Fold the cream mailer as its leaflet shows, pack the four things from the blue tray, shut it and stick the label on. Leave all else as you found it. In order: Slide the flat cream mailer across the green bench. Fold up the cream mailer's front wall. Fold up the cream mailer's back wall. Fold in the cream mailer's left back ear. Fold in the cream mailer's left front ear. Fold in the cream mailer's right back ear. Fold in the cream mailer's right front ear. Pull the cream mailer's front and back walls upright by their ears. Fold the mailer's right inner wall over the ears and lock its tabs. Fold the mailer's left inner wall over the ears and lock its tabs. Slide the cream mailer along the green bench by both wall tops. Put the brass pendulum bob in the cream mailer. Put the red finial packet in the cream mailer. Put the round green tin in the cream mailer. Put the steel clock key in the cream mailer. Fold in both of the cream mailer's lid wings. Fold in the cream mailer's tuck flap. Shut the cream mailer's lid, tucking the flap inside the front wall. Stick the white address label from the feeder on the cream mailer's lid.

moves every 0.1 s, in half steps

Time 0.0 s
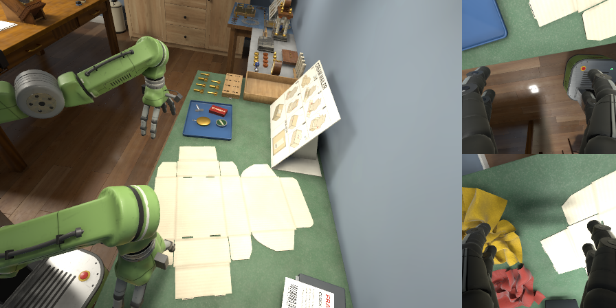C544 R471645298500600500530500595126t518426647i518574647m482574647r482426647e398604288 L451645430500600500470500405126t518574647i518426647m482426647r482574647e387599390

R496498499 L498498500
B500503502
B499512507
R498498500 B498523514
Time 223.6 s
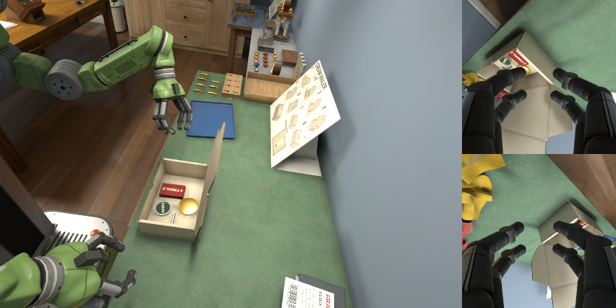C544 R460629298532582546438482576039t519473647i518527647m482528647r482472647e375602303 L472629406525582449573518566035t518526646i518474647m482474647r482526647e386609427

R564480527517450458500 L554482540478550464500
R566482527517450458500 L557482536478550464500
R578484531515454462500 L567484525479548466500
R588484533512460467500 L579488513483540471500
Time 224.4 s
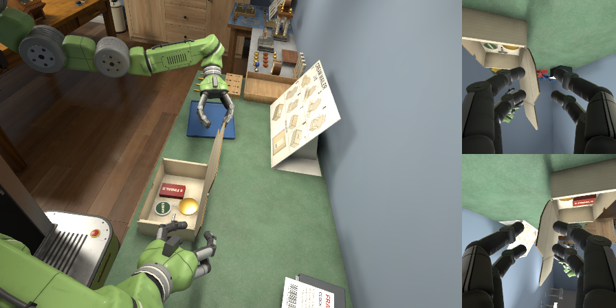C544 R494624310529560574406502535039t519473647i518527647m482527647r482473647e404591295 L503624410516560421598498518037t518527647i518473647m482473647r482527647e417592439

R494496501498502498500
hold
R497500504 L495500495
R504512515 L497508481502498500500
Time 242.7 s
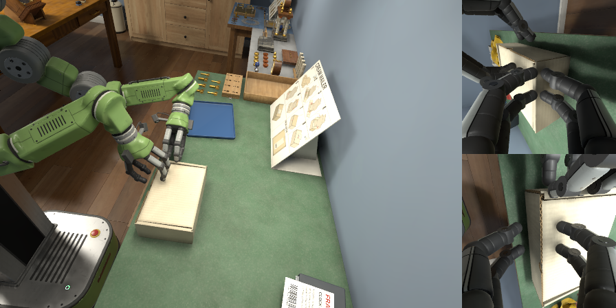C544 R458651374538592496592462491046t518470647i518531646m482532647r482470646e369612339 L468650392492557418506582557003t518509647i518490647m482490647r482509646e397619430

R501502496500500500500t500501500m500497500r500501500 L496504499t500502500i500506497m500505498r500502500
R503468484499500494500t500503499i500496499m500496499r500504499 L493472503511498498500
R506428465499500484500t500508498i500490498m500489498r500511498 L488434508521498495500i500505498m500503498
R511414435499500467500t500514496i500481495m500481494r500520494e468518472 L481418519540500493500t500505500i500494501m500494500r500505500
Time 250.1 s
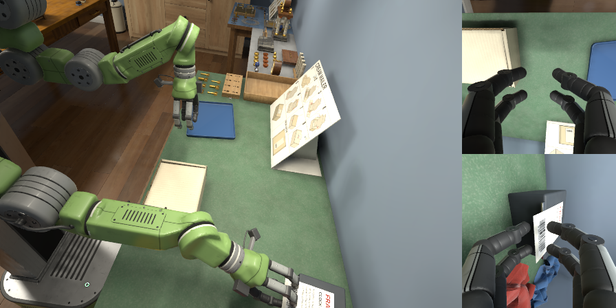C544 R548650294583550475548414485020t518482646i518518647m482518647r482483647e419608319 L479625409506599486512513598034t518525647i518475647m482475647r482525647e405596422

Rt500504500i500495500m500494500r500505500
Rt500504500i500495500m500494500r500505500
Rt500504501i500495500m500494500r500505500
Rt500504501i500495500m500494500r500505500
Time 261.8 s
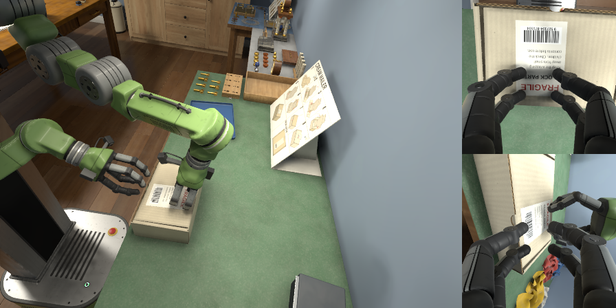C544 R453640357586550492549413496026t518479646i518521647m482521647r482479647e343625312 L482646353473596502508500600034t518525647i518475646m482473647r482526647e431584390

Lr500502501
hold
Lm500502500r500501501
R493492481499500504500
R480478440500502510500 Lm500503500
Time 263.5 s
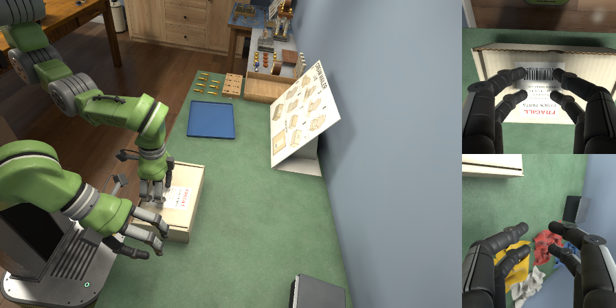C544 R474626308567574493573432493026t518479646i518521647m482521647r482479647e367620325 L465646355501600499510501600034t518525647i518475646m482475647r482525647e405603399

L493532503
R500500502 L500516502
L506512503
L524510500r500501501
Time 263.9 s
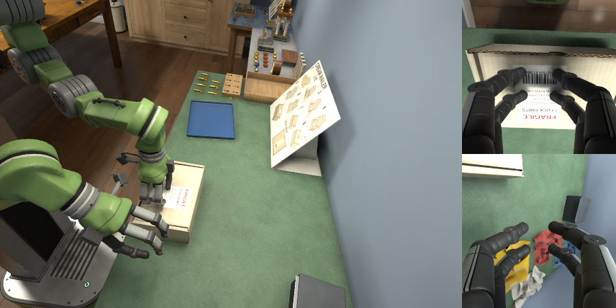C544 R474626308567574493573432493026t518479646i518521647m482521647r482479647e367620325 L466648355501600499510501599033t518525647i518475646m482476646r482524646e404604399

L541508499t501500500m500499501
L547508498m500498501
L547508500
L544508501m500497501r500503502
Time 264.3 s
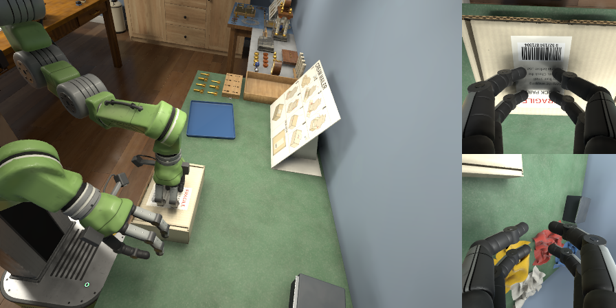C544 R474626308567574493573432493026t518479646i518521647m482521647r482479647e367620325 L476647354500600499510500600033t519525647i518475646m482477646r482523646e412601396

L532508501
L516508503m500496502r500504502
Lr500505502
hold
hold
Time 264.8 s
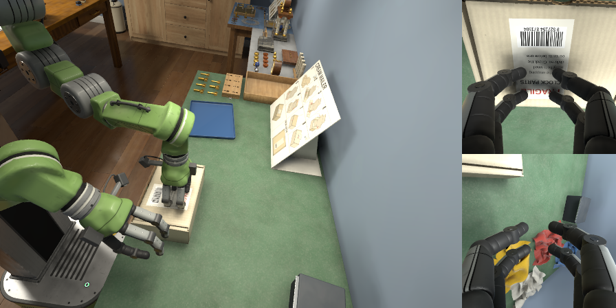C544 R474626308567574493573432493026t518479646i518521647m482521647r482479647e367620325 L479647354501600499510501600033t519525647i518475646m482476646r482523646e415600395

L499496504r500506502
L499480506m500496501
L495448515500500500500
L490426535498500498500m500501499r500499499
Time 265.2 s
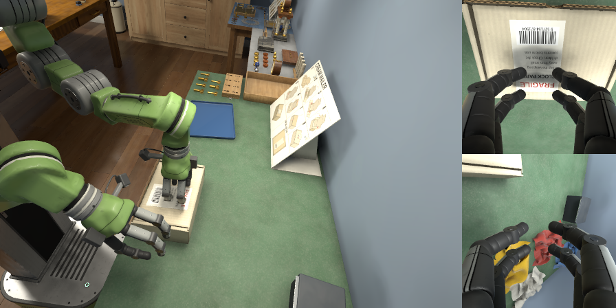C544 R475626308567574493573433493026t518479646i518521647m482521647r482479647e367620325 L479640356501600499510501600033t519525647i518475646m482473647r482528648e415597396

R495496503500500500500 L485442566496500497500r500497499
L482470594494500499500r500497499
L480486606494500499500m500501500
L482488608494500499500
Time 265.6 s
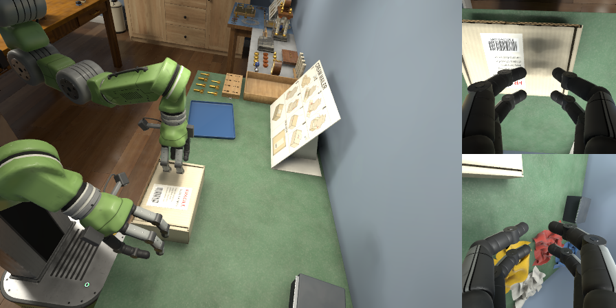C544 R474626308567574493574433493026t518479646i518521647m482521647r482479647e367620325 L476634372503600495510504599033t519525647i518475646m482474647r482526647e408597406

L482488606494500499500
L480486606494500499500
L480486606494500499500
L480488608494500499500
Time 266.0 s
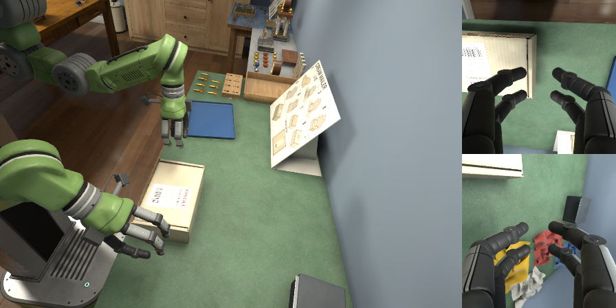C544 R474626308567574493574433493026t518479646i518521647m482521647r482479647e367620325 L472631397505599489510511599033t519525647i518475646m482475647r482525647e400598417

L480488608494500499500e473504538
L481488600494500499500e480506533
L487492563496500499500
R498498500
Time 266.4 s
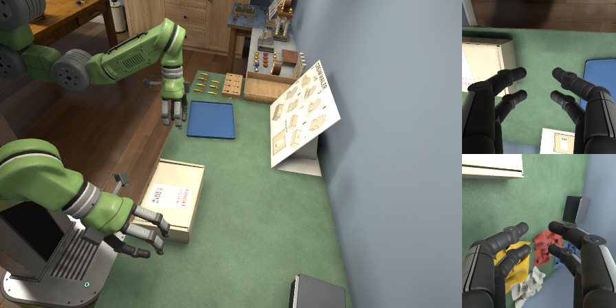C544 R474626308567574493574433493026t518479646i518521647m482521647r482479647e368620325 L469629414506599485510515598033t519525647i518475646m482475647r482525647e395599424

hold
hold
hold
hold
hold
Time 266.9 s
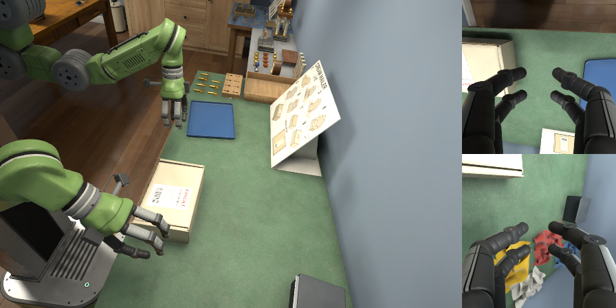C544 R474626308567574493574433493026t518479646i518521647m482521647r482479647e368620325 L469629414506599485510514598033t519525647i518475646m482475647r482525647e395599424

hold
hold
hold
hold
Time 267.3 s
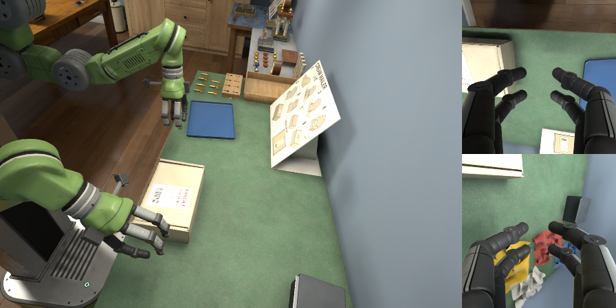C544 R474626308567574493574433493026t518479646i518521647m482521647r482479647e368620325 L469629414506599485510514598033t519525647i518475646m482475647r482525647e395599424

hold
hold
hold
hold
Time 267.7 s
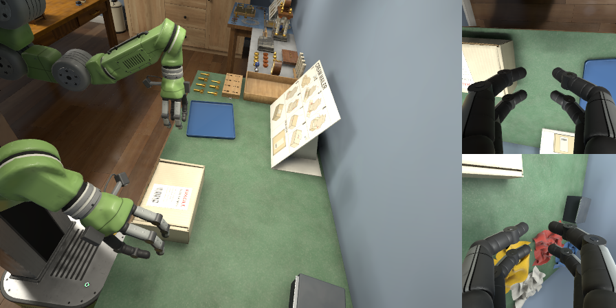C544 R474626308567574493574433493026t518479646i518521647m482521647r482479647e368620325 L469629414506599485510514598033t519525647i518475646m482475647r482525647e395599424

done
